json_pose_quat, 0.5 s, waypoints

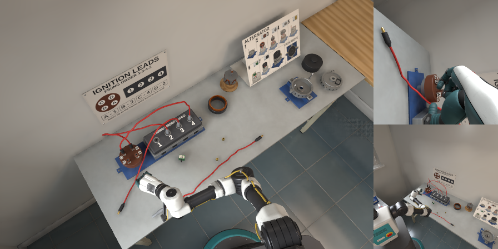R 399 -552 144, -5 -60 -80, 92 -34 20, 19, tips 17 24 107, 17 70 108, 6 44 74, -10 40 66, -22 39 59. Base. Camera 294 -216 1374, -10 -42 -90, -97 24 -1
{"arm": {"position": [0.399, -0.552, 0.144], "rotation": [0.249, 0.794, 0.520, -0.192], "gripper": 0.019, "thumb": [0.017, 0.024, 0.107], "index": [0.017, 0.070, 0.108], "middle": [0.006, 0.044, 0.074], "ring": [-0.010, 0.040, 0.066], "little": [-0.022, 0.039, 0.059]}, "base": [0.000, 0.000, 0.000]}

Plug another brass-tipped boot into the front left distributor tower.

{"arm": {"position": [0.502, -0.537, 0.086], "rotation": [0.059, 0.892, 0.446, -0.035], "thumb": [0.016, 0.023, 0.106], "index": [0.017, 0.071, 0.108], "little": [-0.021, 0.039, 0.059]}}
